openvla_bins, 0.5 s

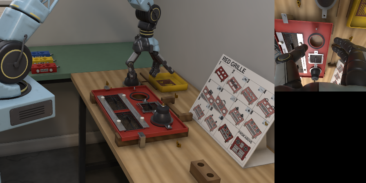R 29 -81 1713, -6 91 40, 93 -10 36, 82, tips 0 -54 176, 30 51 178, 0 51 178, -30 125 157. Camera 728, 6 -91 -41

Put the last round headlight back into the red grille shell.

100 95 211 129 126 128 138 128 128 128 128 128 128 128 128 128 128 128 128
